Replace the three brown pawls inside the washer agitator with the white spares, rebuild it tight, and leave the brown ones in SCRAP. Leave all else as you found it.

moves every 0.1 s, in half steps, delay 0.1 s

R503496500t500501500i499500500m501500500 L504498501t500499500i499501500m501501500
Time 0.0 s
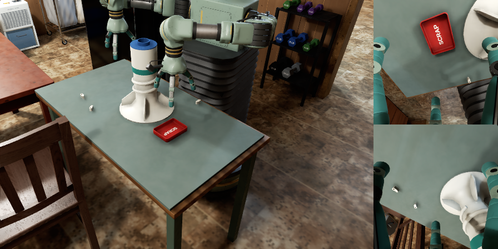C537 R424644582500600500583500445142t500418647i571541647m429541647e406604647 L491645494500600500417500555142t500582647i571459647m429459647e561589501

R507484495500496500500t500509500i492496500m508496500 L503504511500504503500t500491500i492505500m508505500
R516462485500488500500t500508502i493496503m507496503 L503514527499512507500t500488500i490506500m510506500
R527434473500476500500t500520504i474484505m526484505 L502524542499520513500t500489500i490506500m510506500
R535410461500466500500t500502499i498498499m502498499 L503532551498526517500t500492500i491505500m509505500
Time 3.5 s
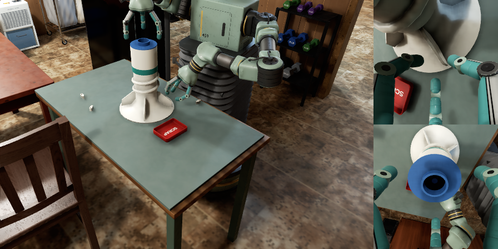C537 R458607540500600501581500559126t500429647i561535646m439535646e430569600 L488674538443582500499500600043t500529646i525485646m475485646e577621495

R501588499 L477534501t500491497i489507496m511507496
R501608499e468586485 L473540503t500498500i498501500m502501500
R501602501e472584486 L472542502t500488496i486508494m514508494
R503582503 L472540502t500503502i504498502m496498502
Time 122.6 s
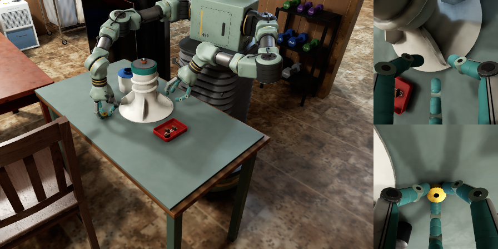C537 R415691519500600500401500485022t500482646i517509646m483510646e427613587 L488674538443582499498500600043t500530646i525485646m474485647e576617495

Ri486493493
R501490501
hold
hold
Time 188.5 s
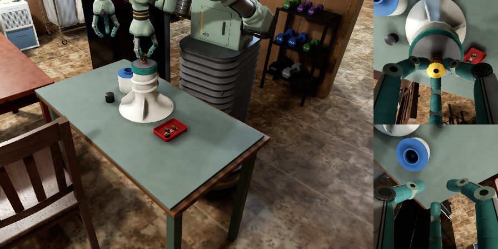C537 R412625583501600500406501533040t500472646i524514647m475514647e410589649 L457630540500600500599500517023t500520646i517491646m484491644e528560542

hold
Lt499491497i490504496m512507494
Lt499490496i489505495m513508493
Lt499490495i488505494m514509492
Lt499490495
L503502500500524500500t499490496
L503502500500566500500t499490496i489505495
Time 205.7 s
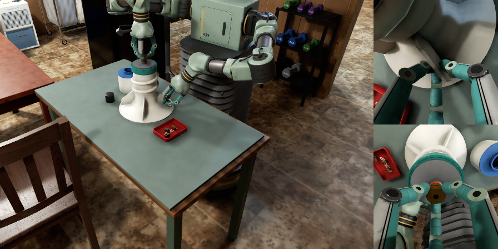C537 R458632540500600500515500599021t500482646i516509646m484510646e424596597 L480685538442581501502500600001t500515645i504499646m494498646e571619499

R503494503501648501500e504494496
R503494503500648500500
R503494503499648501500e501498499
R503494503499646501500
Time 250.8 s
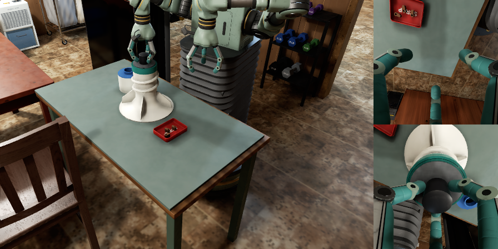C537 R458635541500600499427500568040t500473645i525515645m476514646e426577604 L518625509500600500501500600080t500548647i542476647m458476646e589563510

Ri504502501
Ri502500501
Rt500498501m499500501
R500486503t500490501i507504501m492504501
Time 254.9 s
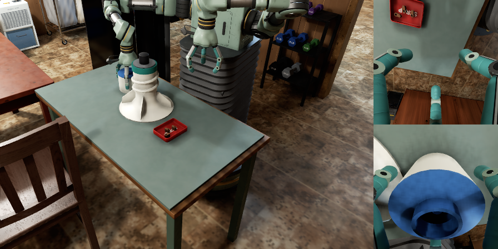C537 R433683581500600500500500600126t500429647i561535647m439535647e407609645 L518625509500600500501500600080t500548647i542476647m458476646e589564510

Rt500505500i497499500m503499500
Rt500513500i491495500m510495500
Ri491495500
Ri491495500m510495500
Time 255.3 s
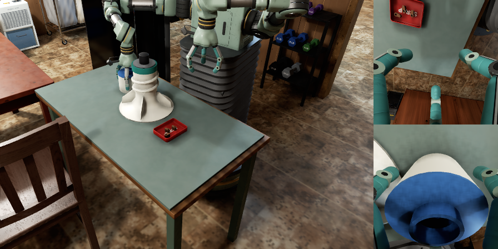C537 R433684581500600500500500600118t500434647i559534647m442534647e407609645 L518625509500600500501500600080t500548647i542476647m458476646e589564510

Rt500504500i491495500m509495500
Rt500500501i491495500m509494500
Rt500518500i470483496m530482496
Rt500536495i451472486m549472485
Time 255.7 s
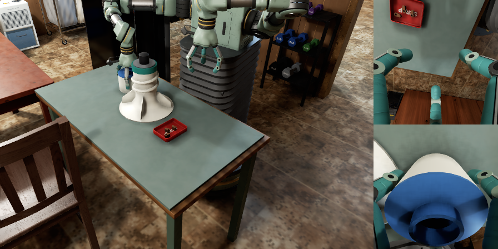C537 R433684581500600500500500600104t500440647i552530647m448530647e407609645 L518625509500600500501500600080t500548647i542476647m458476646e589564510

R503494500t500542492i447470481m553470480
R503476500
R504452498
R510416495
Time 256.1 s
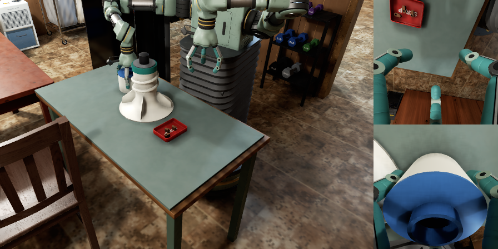C537 R433683581500600500500500600100t500441647i550529647m450528647e407609645 L518625509500600500501500600080t500548647i542476647m458476646e589564510

R515386492i449470481
R522366487
R527358484
R532356483
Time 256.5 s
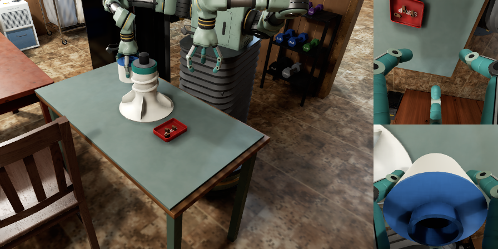C537 R435662579500600500500500600100t500442647i550529647m450529647e408599644 L518625509500600500501500600080t500548647i542476647m458476646e589563510

R533354481
R532354483e522414469
R532354483
R533356484
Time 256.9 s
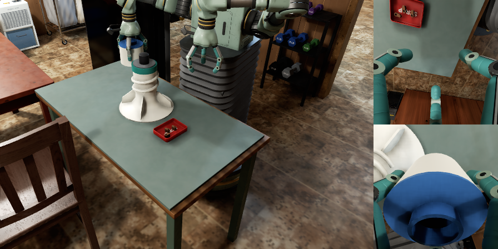C537 R440642577500600500500500600100t500442647i550529647m450529647e410589641 L518625509500600500501500600080t500548647i542476647m458476646e589563510

R530362484500502500500
R528382487i449469481m551469480
R521408489
R514444494
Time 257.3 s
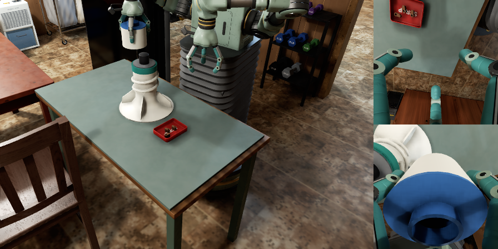C537 R444619574500600500501500600100t500441647i550529647m450528647e416574637 L518625509500600500501500600080t500548647i542476647m458476646e589563510

R507472498
hold
hold
hold
hold
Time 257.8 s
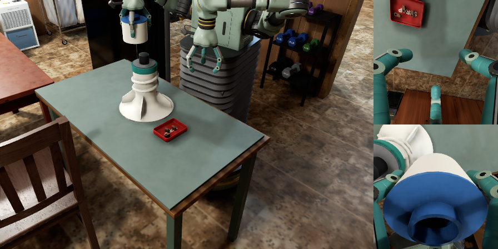C537 R445616573500600500501500600100t500441647i550529647m450528647e417572636 L518625509500600500501500600080t500548647i542476647m458476646e589563510

Ri450468481
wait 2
R510494482
R520490459
R533484427
R541482403
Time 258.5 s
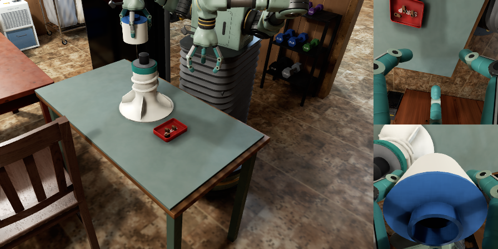C537 R446616571500600500501500600100t500441647i550528647m450528647e417571633 L518625509500600500501500600080t500548647i542476647m458476646e589563510

R549482385
R553490381499500501500
R548506392i450468481m551468480
R539526411
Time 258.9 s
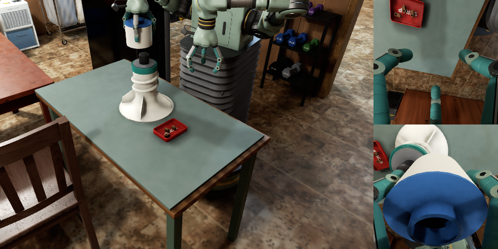C537 R453614554500600500501500600100t500441647i550528647m450528647e424568616 L518625509500600500501500600080t500548647i542476647m458476646e589563510

R525552445
R513568474497500500500
R505568494
R500556503
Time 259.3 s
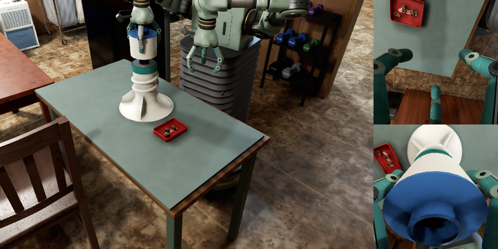C537 R458622542499600500501500600100t500441647i551528647m450528647e427573605 L518625509500600500501500600080t500548647i542476647m458476646e589563510

R500540503
R500530503
R503526503
R502526504
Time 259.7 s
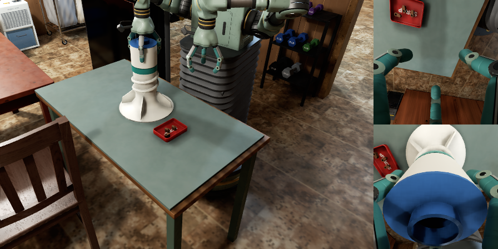C537 R458629542499600499501501600100t500441647i551528647m450528647e426577604 L518625509500600500501500600080t500548647i542476647m458476646e589563510

R502534504i450467481m550467480
R500540503t500540493i447471481m552470480
R500540503
R500536503
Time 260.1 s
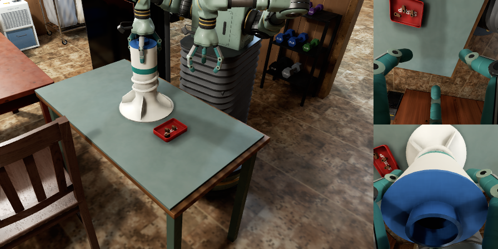C537 R458630542499600498502502600100t500440647i552527646m451528646e426577604 L518625509500600500501500600080t500548647i542476647m458476646e589563510

R500518503
R500502503
R500498503
hold
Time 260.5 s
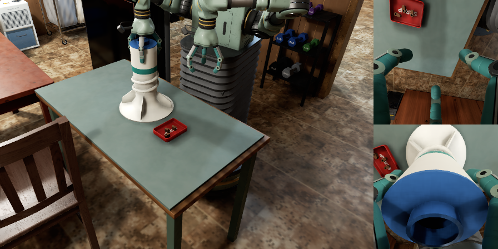C537 R458630542499600499502501600100t500441647i551527647m451528646e426577604 L518625509500600500501500600080t500548647i542476647m458476646e589564510

hold
hold
hold
hold
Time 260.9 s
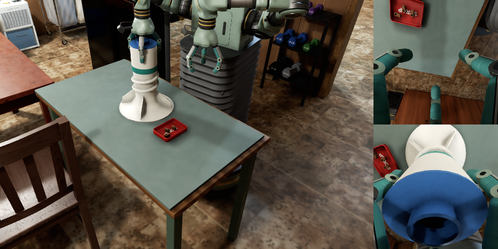C537 R458629542499600499501501600100t500441647i551528647m451528646e426577604 L518625509500600500501500600080t500548647i542476647m458476646e589563510

R501496501
hold
hold
hold
R501496501500500500500
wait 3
R501498501t500529498i461478491m539478491
Rt500509500i488493500m512493500
Rt500499500i501500500m499500500
Rt500498500i502501500m498501500
Rt500497500i502501500m498501500
Rt500495500i503502500m497502500
Rt500492500i508505500m492505500
Rt500494500i507505500m493504500
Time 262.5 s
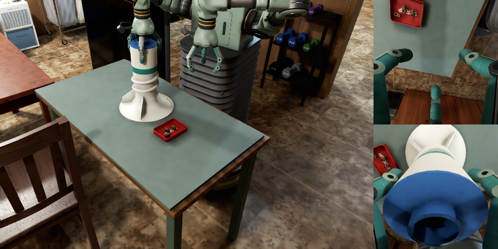C537 R458629541500600500501500600108t500437647i554530647m448530647e426577604 L518625509500600500501500600080t500548647i542476647m458476646e589563510

R502498504t500497500i503503500
hold
R502494504t500497500i501502500m497501500
R500478503t500491500i508505500m491505500
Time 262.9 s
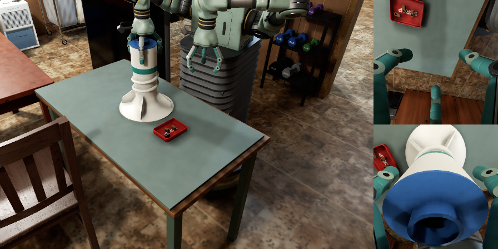C537 R458629542499600500501500600121t500431647i560534647m441534647e426577604 L518625509500600500501500600080t500548647i542476647m458476646e589563510

R500456503
R500424503
R502400504
R499390504
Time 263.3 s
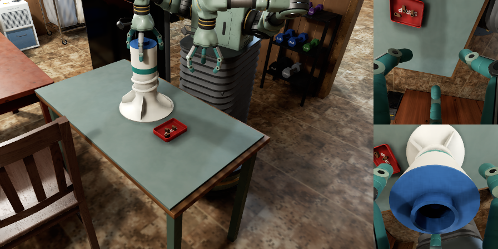C537 R458624542500600500501500600140t500423647i568539647m432539647e427573605 L518625509500600500501500600080t500548647i542476647m458476646e589563510

R492400512
R469430529
R446462548
R422496567
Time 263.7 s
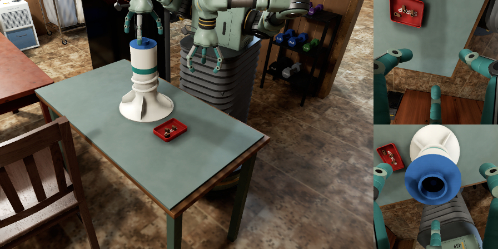C537 R457608543499600500501500600141t500422647i568539647m432539647e432563608 L518625509500600500501500600080t500548647i542476647m458476646e589563510

R407518580
R400534585
R399540586
R400542585
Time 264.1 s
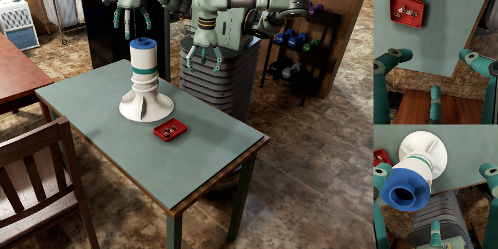C537 R442609554500600499501501600140t500422647i568539647m432539647e424565621 L518625509500600500501500600080t500548647i542476647m458476646e589563510

R400544585
R400544585
R401544583
R403542582
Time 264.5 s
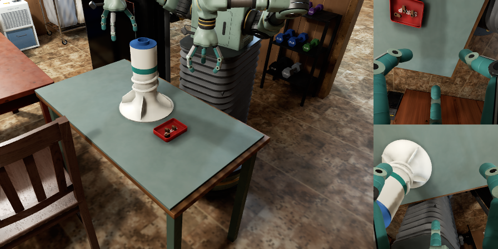C537 R425617568500600499501501600140t500422647i568539647m432539647e417572637 L518625509500600500501500600080t500548647i542476647m458476646e589563510

R409540577
R423532565
R443524549
R469512529
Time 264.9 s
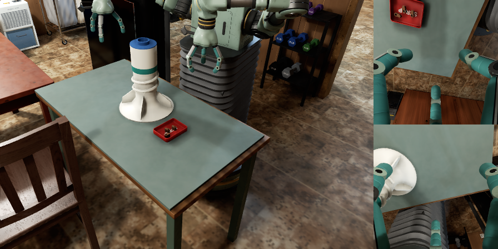C537 R410624581500600499501501600140t500422647i568539647m432539647e413578650 L518625509500600500501500600080t500548647i542476647m458476646e589563510

R488504513
hold
hold
hold
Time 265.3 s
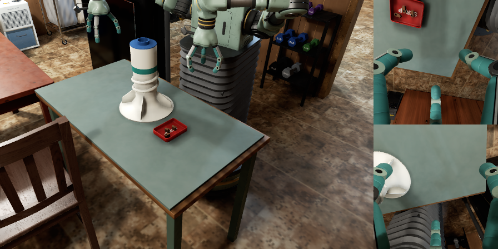C537 R405626584500600500501500600140t500422647i568539647m432539647e413580653 L518625509500600500501500600080t500548647i542476647m458476646e589563510

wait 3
R503494500
hold
hold
R504496501
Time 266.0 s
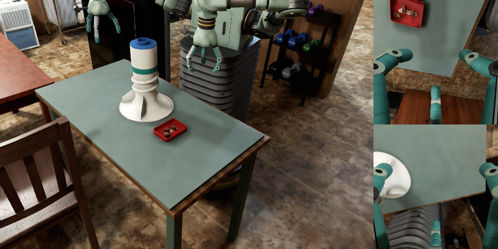C537 R405625584500600500501500600140t500422647i568539647m432539647e413579653 L518625509500600500501500600080t500548647i542476647m458476646e589563510

hold
hold
hold
hold
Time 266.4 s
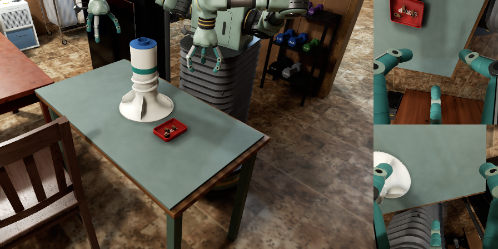C537 R405625584500600500501500600140t500422647i568539647m432539647e413579653 L518625509500600500501500600080t500548647i542476647m458476646e589563510

hold
hold
hold
hold
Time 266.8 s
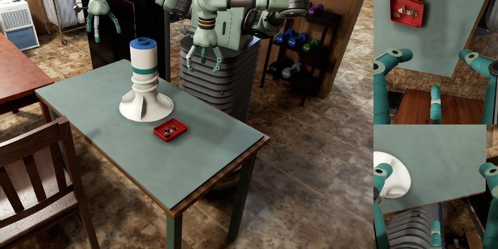C537 R405625584500600500501500600140t500422647i568539647m432539647e413579653 L518625509500600500501500600080t500548647i542476647m458476646e589563510

done
